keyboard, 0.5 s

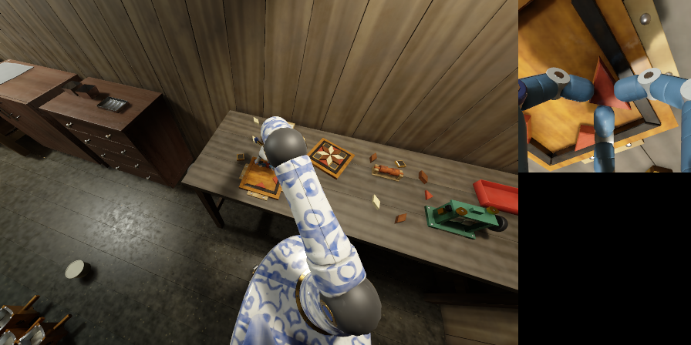R 46 748 544, 1 100 1, 98 -1 19, 19, tips 0 -18 132, 15 9 132, -15 8 132. Base. Camera 1583, 0 83 56, 100 0 0

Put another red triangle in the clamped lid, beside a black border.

> a1 f7 w1 q1 x4
